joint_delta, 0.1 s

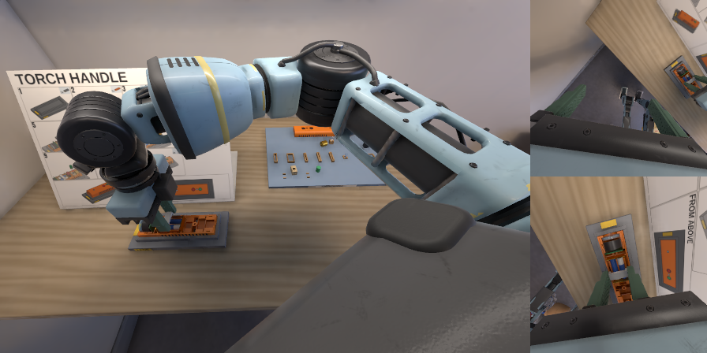R joints 131 12 -93 93 96 -88 23, 497 4 65, 0 0 -100, 84 -54 0, 30. L joints 156 54 -91 103 114 -109 53, 469 289 265, 0 0 -100, 0 -100 0, 110. Torso joints 275. Base. Head -34 48. Camera 218 -44 414, 55 -38 -74, -56 -83 0

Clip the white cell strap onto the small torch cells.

R492501496502491507500491 B500500500
